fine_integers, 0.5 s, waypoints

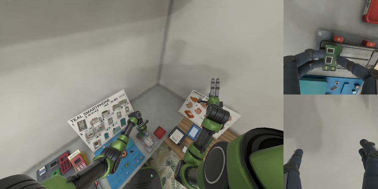R 501 -539 1274, 87 -46 19, -3 34 94, 126, tips 0 -75 146, 12 74 147, -12 74 147. L 452 -66 796, -4 -3 -100, -78 -63 5, 22, tips 0 21 129, 12 -18 131, -12 -20 131. Base. Camera 112 -12 1707, 67 -9 -73, -13 -99 0
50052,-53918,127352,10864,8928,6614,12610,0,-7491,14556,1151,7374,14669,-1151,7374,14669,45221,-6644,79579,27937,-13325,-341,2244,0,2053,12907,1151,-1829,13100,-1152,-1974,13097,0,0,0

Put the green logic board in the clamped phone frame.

50056,-53920,127348,10855,8937,6604,12610,0,-7483,14560,1151,7361,14675,-1152,7361,14675,45104,-6668,78503,27935,-13331,-339,754,0,1624,12764,1151,-1429,12900,-1151,-1662,12972,-3,-1,0
